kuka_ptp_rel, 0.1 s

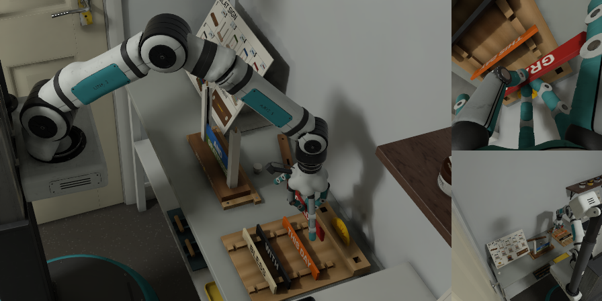R joints 23 46 83 2 48 -28, 649 -248 127, 6 0 -100, 100 6 6, 4, tips 0 -9 146, 102 -33 138, 6 8 147, -6 8 146, -101 -33 139. Torso joints 667. Base. Camera 55 -1212 1360, 26 68 -69, 95 -32 4

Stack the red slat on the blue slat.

PTP_REL {A1 -1.26, A2 -3.50, A3 4.14, A4 0.69, A5 -1.71, A6 0.76}
GRIP(0.0)
SET_index({index_x -1.8, index_y 0.6, index_z 1.4})
